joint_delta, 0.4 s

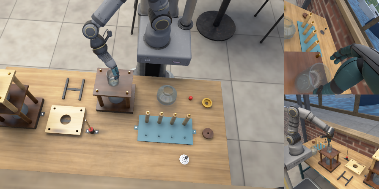R joints 76 10 22 118 38 63 -115, 324 -207 305, 0 0 -100, 77 64 0, 70, tips 13 -2 104, 18 80 105, 3 80 105. Torso joints 578. Base. Camera 886 -55 1206, -45 0 -90, -6 100 3

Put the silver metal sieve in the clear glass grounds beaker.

R409543543440495437619465t500519500i500481500m500482500 B500500500
